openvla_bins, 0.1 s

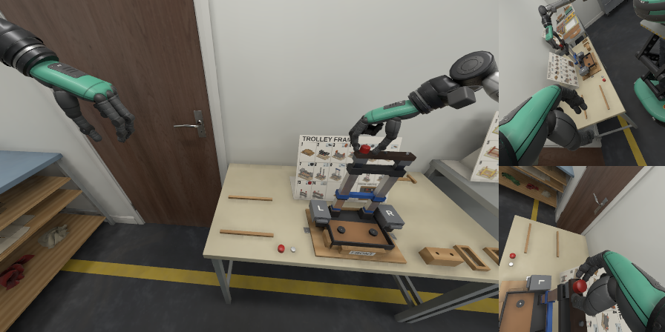R 333 -52 473, 1 79 61, -81 -35 46, 30, tips 15 24 124, 23 69 125, 6 69 125, -10 40 66, -22 39 60. L -299 -67 355, 1 78 62, -100 6 -6, 38, tips 15 -20 125, 24 -73 125, 7 -74 126, -10 -40 66, -21 -39 60. Base. Head 5 35. Camera 1376, -1 -79 -62

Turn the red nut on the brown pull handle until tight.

128 128 128 128 114 118 57 128 128 128 128 128 128 128 128 128 128 128 128 128 128 128 128 128 128 128 128 128 102 128 128 128 128 128 128 128 128 128 128 128 128 128 128 128 128 128 128 128 128
